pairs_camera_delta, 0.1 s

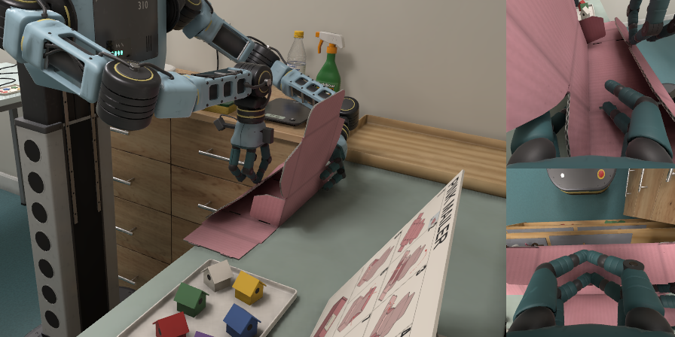R -7 22 1147, -2 93 37, 50 -31 81, 0, tips 19 -8 126, 19 1 123, -19 5 124, -19 -5 124. L 143 23 1196, -42 73 -54, -85 -11 51, 38, tips 19 27 131, 19 -27 131, -19 -27 131, -19 27 131. Base. Camera 1313, 5 -92 -39

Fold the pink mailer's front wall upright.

R: position x=+0 y=+3 z=-3 rotation rx=+0.1 ry=+0.3 rz=+0.3 thumb thumb_x=+0 thumb_y=+2 thumb_z=-1 index index_x=+0 index_y=-4 index_z=-2 middle middle_x=+0 middle_y=-5 middle_z=-2 ring ring_x=+0 ring_y=+5 ring_z=-2 | L: position x=-1 y=+9 z=+5 rotation rx=+0.1 ry=+0.4 rz=-0.7 grip=-15 thumb thumb_x=+0 thumb_y=+1 thumb_z=+1 index index_x=+0 index_y=+6 index_z=+0 middle middle_x=+0 middle_y=+0 middle_z=+0 ring ring_x=+0 ring_y=+12 ring_z=+2 | base forward=+0 left=+0 turn_left=+0.0
